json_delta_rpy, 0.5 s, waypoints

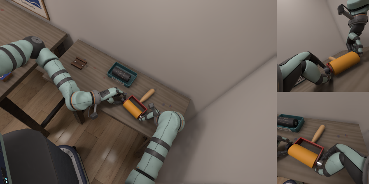R 587 12 845, -61 30 -73, 79 30 -53, 11, tips 12 22 104, 12 55 105, 6 36 57. L 537 129 845, 61 -30 -73, -79 -31 -53, 12, tips 14 -22 104, 13 -56 106, 6 -37 57. Base. Camera 348 -158 1616, 32 34 -89, 89 -44 15

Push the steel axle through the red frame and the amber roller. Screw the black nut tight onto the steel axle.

{"right": {"position": {"x": 0.1, "y": -0.5, "z": -0.7}, "rotation": {"roll": -1.2, "pitch": 2.3, "yaw": 0.0}, "grip": 0.27, "thumb": {"thumb_x": 0.1, "thumb_y": -7.3, "thumb_z": 0.0}, "index": {"index_x": 0.1, "index_y": 6.7, "index_z": 0.1}, "middle": {"middle_x": 0.0, "middle_y": 0.1, "middle_z": 2.6}}, "left": {"position": {"x": 0.4, "y": 0.0, "z": -2.3}, "rotation": {"roll": 1.3, "pitch": -2.4, "yaw": -0.1}, "grip": 0.28, "thumb": {"thumb_x": -0.2, "thumb_y": 7.3, "thumb_z": 0.0}, "index": {"index_x": 0.1, "index_y": -9.1, "index_z": -0.6}, "middle": {"middle_x": 0.0, "middle_y": -0.1, "middle_z": 2.7}}, "base": {"forward": 0.1, "left": -0.2, "turn_left": 0.0}}
